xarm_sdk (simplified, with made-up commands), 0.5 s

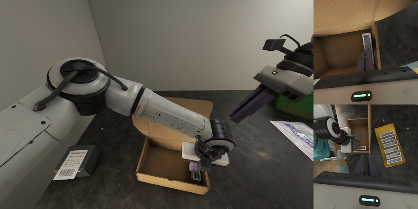R 415 -265 287, 2 39 -92, 93 -34 -12, 14. L 349 -149 66, 14 -2 -99, -18 -98 -1, 3. Base. Head 0 37. Camera 157 0 530, 80 0 -60, 0 -100 0
right.set_servo_cartesian([414.8, -265.1, 287.1, -172.6, -21.6, 67.5])
right.set_gripper_position(93)
left.set_servo_cartesian([348.5, -149.1, 66.0, -179.7, -7.9, -10.5])
left.set_gripper_position(18)
base.move(0.0, 0.0, 0.0)
head.move(-0.1, 36.7)

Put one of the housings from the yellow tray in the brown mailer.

right.set_servo_cartesian([539.4, -212.6, 231.8, -166.2, -11.3, 38.5])
left.set_servo_cartesian([347.5, -152.1, 42.4, -179.7, -8.0, -10.5])
left.set_gripper_position(97)
head.move(0.0, 36.7)
